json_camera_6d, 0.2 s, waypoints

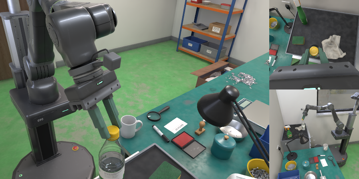R -54 86 477, 33 91 25, -55 40 -73, 30. Camera 792, 7 -85 -52
{"arm": {"position": [-0.054, 0.086, 0.477], "rotation": [0.766, -0.106, -0.634, -0.551, 0.402, -0.732], "gripper": 0.030}}

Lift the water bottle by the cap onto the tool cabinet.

{"arm": {"position": [-0.055, 0.085, 0.475], "rotation": [0.766, -0.107, -0.634, -0.550, 0.402, -0.732], "gripper": 0.021}}
